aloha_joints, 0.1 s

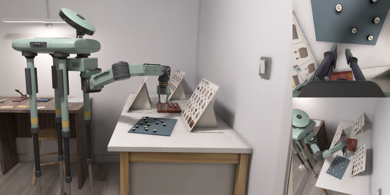R joints 40 108 -89 106 108 -86 150, 690 122 80, 0 0 -100, -100 -10 0, 25. Torso joints 609. Base. Camera 1022 -1515 462, -26 95 -19, 96 27 1
[0.698, 1.887, -1.551, 1.854, 1.878, -1.499, 2.620, 0.21, 0.609, 0.000, 0.000, 0.000]

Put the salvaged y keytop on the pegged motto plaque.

[0.862, 1.866, -1.536, 1.902, 1.863, -1.506, 2.554, 0.20, 0.609, 0.000, 0.000, 0.000]
